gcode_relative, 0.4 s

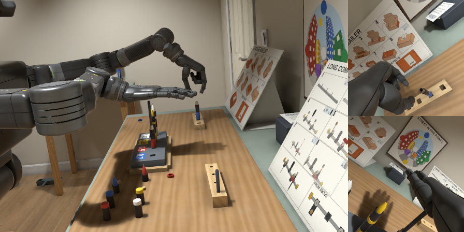R 537 -17 124, 46 0 -89, 89 0 46, 29, tips 55 104 74, 26 143 97, 4 153 102, -18 145 97, -40 123 85. L 644 294 140, 0 0 -100, -100 0 0, 13, tips 15 -27 124, 15 -67 125, 7 -43 74, -10 -40 66, -21 -39 59. Base. Camera 581 -996 371, -2 97 -24, 100 0 -10

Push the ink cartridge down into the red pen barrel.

T1 G91 G1 X-0.6 Y0.9 Z-30.4 A0.0 B0.0 C0.0 S28.9
T2 G91 G1 X-0.5 Y0.0 Z0.3 A0.0 B0.0 C0.0 S13.2
